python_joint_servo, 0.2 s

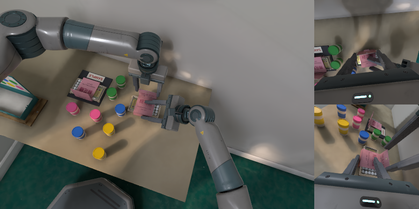R joints 57 30 -68 86 -76 59 -79, 618 6 829, -10 77 -63, 91 33 26, 56. L joints 85 16 -92 79 -95 85 -98, 677 41 875, 1 0 -100, 32 -95 1, 79. Torso joints 687. Base. Camera 356 -167 1566, 38 18 -91, 54 -84 6
right.servo_j([0.993, 0.529, -1.187, 1.495, -1.332, 1.038, -1.382])
right.gripper.move(0.056)
left.servo_j([1.486, 0.279, -1.613, 1.376, -1.650, 1.481, -1.715])
left.gripper.move(0.079)
torso.move(0.687)
base.move(0.000, 0.000, 0.000)

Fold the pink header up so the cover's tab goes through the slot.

right.servo_j([0.994, 0.525, -1.192, 1.487, -1.338, 1.039, -1.376])
right.gripper.move(0.055)
left.servo_j([1.485, 0.280, -1.613, 1.391, -1.647, 1.485, -1.703])
left.gripper.move(0.077)
